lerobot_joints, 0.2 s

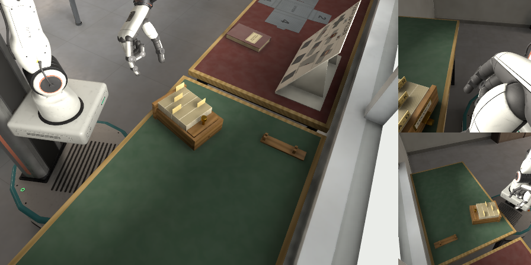R joints -42 -2 113 -78 130 135, 409 88 904, 39 -30 -87, -61 -79 0, 58, tips 21 12 177, 21 120 178, 9 62 105, -14 57 94, -30 55 85. Torso joints 289. Base. Camera 635 -710 1567, -2 62 -79, 99 11 7
{"j1.pos": -41.8, "j2.pos": -2.2, "j3.pos": 113.5, "j4.pos": -77.5, "j5.pos": 129.8, "j6.pos": 135.4, "grip.pos": 42, "thumb_x.pos": 21.1, "thumb_y.pos": 12.2, "thumb_z.pos": 176.6, "index_x.pos": 21.4, "index_y.pos": 120.4, "index_z.pos": 177.9, "middle_x.pos": 8.7, "middle_y.pos": 61.9, "middle_z.pos": 105.0, "ring_x.pos": -14.0, "ring_y.pos": 56.8, "ring_z.pos": 94.1, "little_x.pos": -30.1, "little_y.pos": 55.4, "little_z.pos": 84.5, "t1.pos": 289.2, "forward.pos": 0.0, "left.pos": 0.0, "turn_left.pos": 0.0}

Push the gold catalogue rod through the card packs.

{"done": true}
